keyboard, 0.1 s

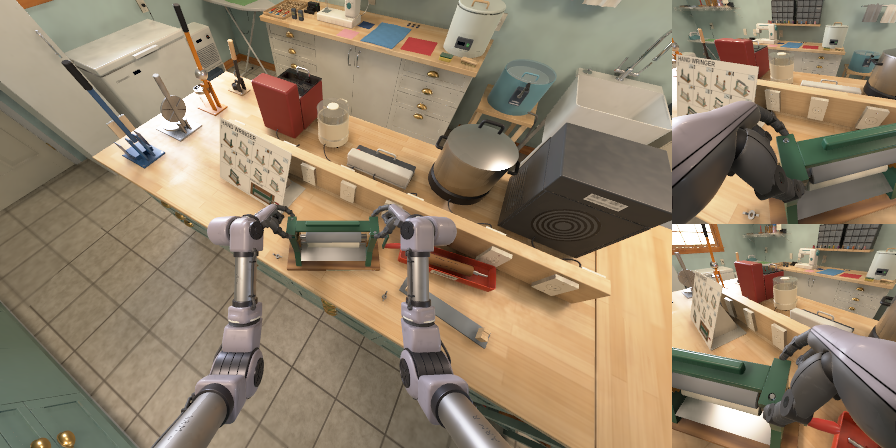R 137 654 371, -56 83 0, 7 5 100, 45, tips 15 6 124, 24 87 126, 5 45 62, -12 43 56, -28 41 51. L -158 655 371, 56 83 0, 8 -5 -100, 44, tips 14 -7 124, 24 -87 126, 5 -45 62, -12 -42 56, -28 -40 51. Base. Head 0 60. Camera 902, 0 87 50, 100 0 0

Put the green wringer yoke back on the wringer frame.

R> f4 x15 L> f4 x15
